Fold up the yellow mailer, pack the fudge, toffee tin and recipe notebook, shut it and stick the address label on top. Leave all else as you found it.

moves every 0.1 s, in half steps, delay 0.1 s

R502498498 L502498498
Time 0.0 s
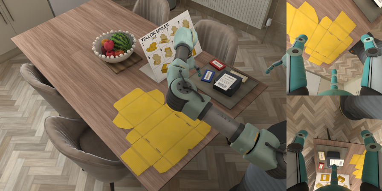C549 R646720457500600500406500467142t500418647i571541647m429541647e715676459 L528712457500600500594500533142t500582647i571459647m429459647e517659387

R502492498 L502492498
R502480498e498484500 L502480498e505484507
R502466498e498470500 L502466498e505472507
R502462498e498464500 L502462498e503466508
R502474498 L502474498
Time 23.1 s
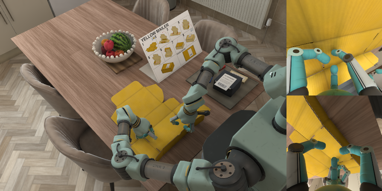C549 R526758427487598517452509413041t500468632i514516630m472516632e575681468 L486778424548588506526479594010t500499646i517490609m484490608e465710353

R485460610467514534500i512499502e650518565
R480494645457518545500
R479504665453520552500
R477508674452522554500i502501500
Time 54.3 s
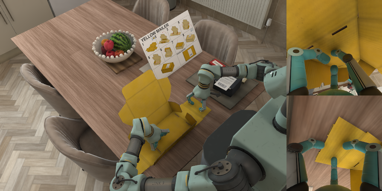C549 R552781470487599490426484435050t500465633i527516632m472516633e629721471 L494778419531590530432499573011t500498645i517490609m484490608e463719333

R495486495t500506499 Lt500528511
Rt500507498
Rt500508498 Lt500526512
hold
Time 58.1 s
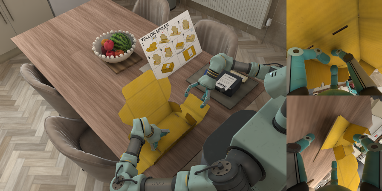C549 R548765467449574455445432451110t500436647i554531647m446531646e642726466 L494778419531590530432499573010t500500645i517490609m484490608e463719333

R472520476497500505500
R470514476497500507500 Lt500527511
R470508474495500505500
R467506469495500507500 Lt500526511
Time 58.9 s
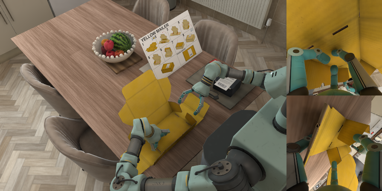C549 R538768458445568452449427455109t500438646i554531647m445532646e636732463 L494778419531590530432499573010t500500644i517490609m484490608e464719333

R481448483497500505500 Lt500524512
R483442482495500507500t500503501
R481444483493498507500t500505501 Lt500524512
R479448481491498509500t500507501 Lt500526511
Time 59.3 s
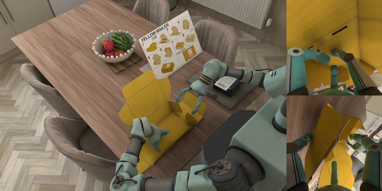C549 R535760455444566451450425456113t500431646i554531647m445532646e634731464 L494778419531590530432499573011t500498644i517490609m484490608e463719333

R479454481489500510500t500507501 Lt500526511
R479460483490500512500t500507500
R481464483490500512500t500506500 Lt500527511
R481472483490500512500
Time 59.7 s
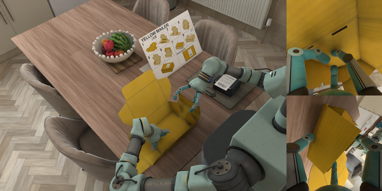C549 R531752452440560447455420460110t500436647i554531647m445532646e632731464 L494778419531590530432499573011t500498645i517490609m484490608e463719333

R479478483490500512500
R479484481490500512500
R479486483492500511500
R486490488493500507500
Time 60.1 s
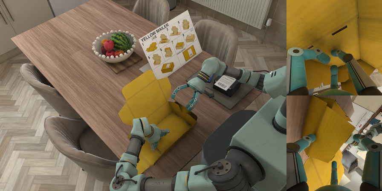C549 R528748449436553444461415465109t500438646i554531647m445532646e630734462 L494778419531590530432499573011t500498645i517490609m484490608e463719333

Rt500502501 Lt500528511
hold
hold
Rt500500501
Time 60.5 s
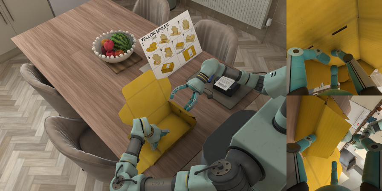C549 R526746448435549442463413467108t500439647i554531647m445532646e629735461 L494778419531590530432499573011t500498645i517490609m484490608e463719333

Rt500503500i496498500m504498500 Lt500528511
R500504500t500510499i490494500m511494500
R502508502t500510499i490494500m511494500
R502510502t500501500i490494500m511494500
R502508502t500493500i489494497m511494497
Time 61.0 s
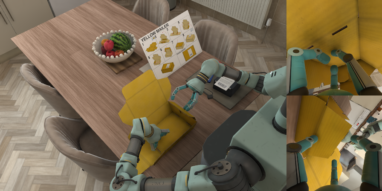C549 R526747448435549442463413467092t500445647i547527647m453527646e629735461 L494778419531590530432499573011t500498645i517490609m484490608e463719333

R502506502i489494494m510494494
R502508502i490494491m510494491 Lt500529511
R500508502t500503500i493496495m506496495
R500506502t500509500i498499502m503498502
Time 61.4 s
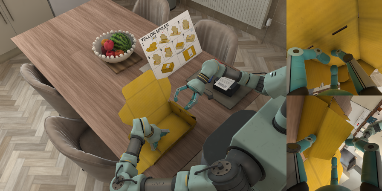C549 R527749448435549442463413467076t500439647i534519641m466520641e630735461 L494778419531590530432499573011t500498645i517490609m484490608e463719333

R500506502t500510500i498499504m502499504
R500506502t500510500i497499502m503498502
R500508502502500498500i496498498m504498498
R500510500505500495500i497498497m503498497
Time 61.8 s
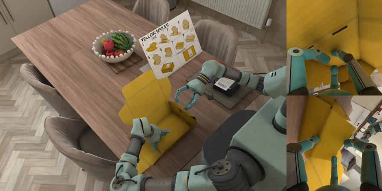C549 R527750449435549442463413467066t500447647i530517642m470517642e630736460 L494778419531590530432499573011t500498645i517490609m484490608e463719333

R498510498507500493500t500504500i497498496m503498496
R497512496507500493500t500504500i498498496m502499496
R495514497507500493500t500504499i498499495m502499495
R495516495505500493500t500504500i498499496m502499496
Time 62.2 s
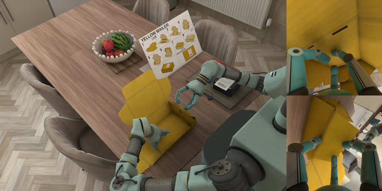C549 R527752449437553444460415464055t500453647i526515638m474515638e630735461 L494778419531590530432499573011t500499645i517490609m484490608e463719333

R493518495505500493500t500503500i498499496m502499496
R493516495505500493500t500508498i494497495m506497495
R495512497t500507498
Rt500505499m504498498
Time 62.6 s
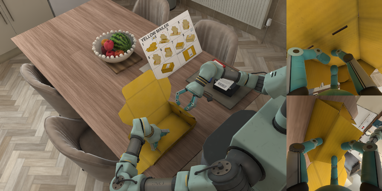C549 R527755448439558446457418461047t500458646i523513633m477513632e628735461 L494778419531590530432499573011t500499645i517490609m484490608e463719333

Rt500503495i507504502m493504502
Rt500507488
Rt500507485i507504502
Rt500505488
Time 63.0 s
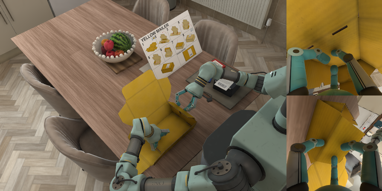C549 R526756448440559446456419461045t500464640i524514632m476514632e628735462 L494778419531590530432499573011t500498645i517490609m484490608e463719333

hold
Rt500501500
Rt500500503
Rt500500504
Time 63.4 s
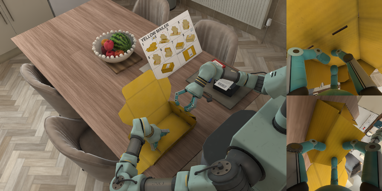C549 R526756448440559446456419461046t500469629i527516632m473516633e628735461 L494778419531590530432499573011t500499645i517490609m484490608e463719333

R498506498505500495500t500500502
R493518497514500484500t500499503 Lt500529510
R491528493522500474500
R489532494526500472500t500497503
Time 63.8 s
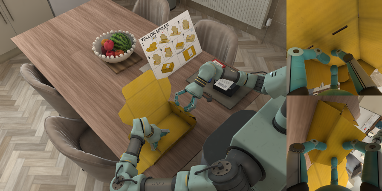C549 R526757448441562448454422458045t500470631i527516632m473516633e627734462 L494778419531590530432499573010t500499645i517490609m484490608e463719333

R491528495523500476500
R494518499514500484500t500499500 Lt500527511
Rt500500499m499498500
Rt500501499i500496501
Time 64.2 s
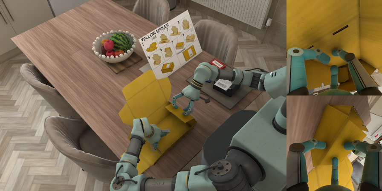C549 R525761447451576457444435449049t500468634i527519632m473518632e622730465 L495778419531590530432499573010t500500644i517490609m484490608e464719333

Ri500495501m499496501
Ri499494501
Ri499493501m498496501
Rm498496501 Lt500526512
Ri499492500m498495501 L501512496
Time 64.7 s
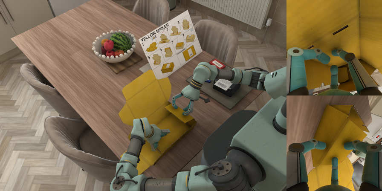C549 R525761447452577457443436449048t500468633i528519633m473517632e621729465 L495778419531590530432499573010t500500644i517490609m484490608e464719333

Ri499492500 L501474496t500525512
Rm498496501 L497434494498504500500
Ri499492500 L491398491500512500500t500520507
L482384476502524500500t500489496
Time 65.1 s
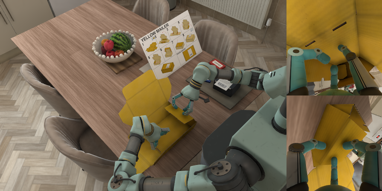C549 R524761447452577457443436449046t500468633i528516632m474515632e621729465 L494772419531591528433500574025t500523656i517490609m484490608e462717333

Rm497497502 L473402458500538500500t500479493
L461426443500552500500t500478491
Ri500496501m497498502 L451440431498566500500
L441442424500574500500
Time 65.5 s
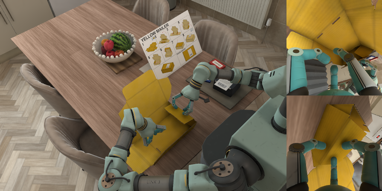C549 R525761447452577457443436449045t500468633i526514632m473514632e621729466 L489756411537591521452500588012t500503648i517490609m484490608e457705330

L439440421500580500500
Ri501497501m497499501 L449448431500568500500
Ri501498501 L469466456500544500500
hold
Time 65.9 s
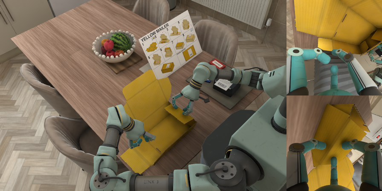C549 R525761447452577457443436449045t500468633i526514632m473515633e621729466 L479747398542591504493499600010t500501647i517490609m484490608e453693326

Ri502499501m498500501
hold
hold
Ri502499502
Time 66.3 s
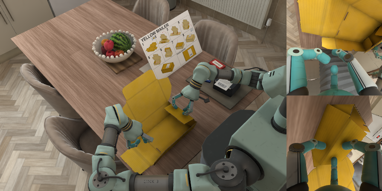C549 R525761447452577457443436449046t500468633i527515632m473516632e622729465 L478746397542591502498499600010t500501647i517490609m484490608e453690325

Rm497499502 Lm500500501
Ri502499502 Lt500513505i504498513m496498514
Lt500535509i519489533m480489533
Ri503499502 Lt500564504i542476537m458476537
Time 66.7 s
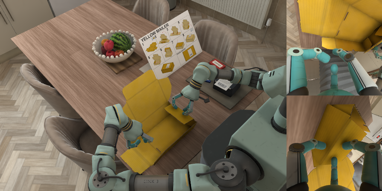C549 R525761447452577457443436449046t500468633i527515632m473516633e622729465 L478746397542591502498499600017t500507650i518490616m482489616e453690325

Lt500562498i549471524m450471524
Lt500548491i536479507
Li518490499
hold
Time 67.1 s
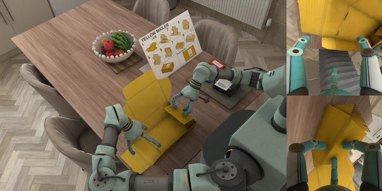C549 R525761447452577457443436449046t500468633i527515633m473516633e622729465 L478746397542591502498499600140t500577649i568461648m431460648e453690325

Li502499499
Ri504499502 L506500501500502500500t500494500i496502500m504502500
L521508507500510502500t500485500i490506500m510506500
Rm497498501 L537518516499518504500t500488500i490506500
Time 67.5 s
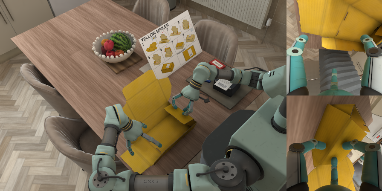C549 R525761447452577457443436449046t500469633i527515633m473516633e622729465 L479746397542591501498499600142t500578647i568461647m432460647e453691325

L550524521499522504500t500491499i491505499m508505499
L552526524499524504500t500495499i497501499m503501499
L552526522501524504500t500496500i496502500m503502500
L554528522501524504500t500502500m503502500
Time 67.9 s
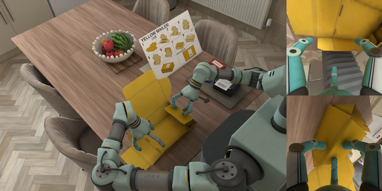C549 R525761447452577457443436449047t500469633i527516633m473516633e622729465 L487751400539592495512500599118t500565646i558466646m441466647e454692332

L554540522501524504500t500501500
L550556521501524504500t500502500i498501500m501501500
Ri504499502 L535566515t500495501i492505501m507504501
L517570507t500499500i500500499m500500499e517546520
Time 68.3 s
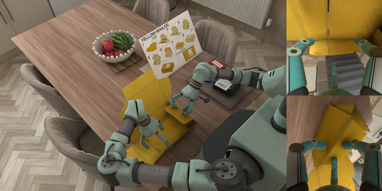C549 R525761448452577458443436449047t500469633i527516633m472516633e622729465 L495759404536593490526500597115t500567647i555468647m444468647e456696341

L504570501500500500500t500495500i495503500m506503500e515548508
R503506495498500502500m498498500 L500566502500494498500t500500499i504498499m497498499
R506504499490500512500 L497552505499488496500t500501500i503498500
R508502501483498521500 L495538509499480496500t500502500
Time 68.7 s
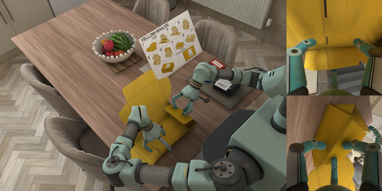C549 R525762447452576457443435449047t500469633i527516633m472516633e622730465 L496771405537592489526501597108t500563647i553469647m447469647e459704344

R509500503479498522500i505499501 L492520511499470492500
R509498503483498519500 L492514511498464490500i504500500
R504498501490500512500 L490512512500458488500i505501501
R500498500497500505500i501499500m501500500 L489510510502458488500i507501501m501502501
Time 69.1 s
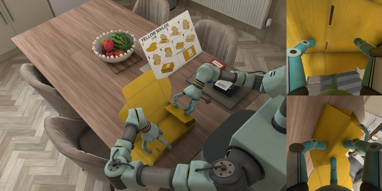C549 R526761448444565449452424456049t500469633i530515633m470514633e626734463 L495773408540591495508501600112t500565647i551467646m443466646e460707342

R495500495507500493500 L493510505502470489500i508501501
R491502491514500486500i499500501m502501501 Li509501501m502503501
R488504490519500479500i498501501 Li510501501m502504501
R488506490519500479500i498501501m502501501 Li511500501m503505501
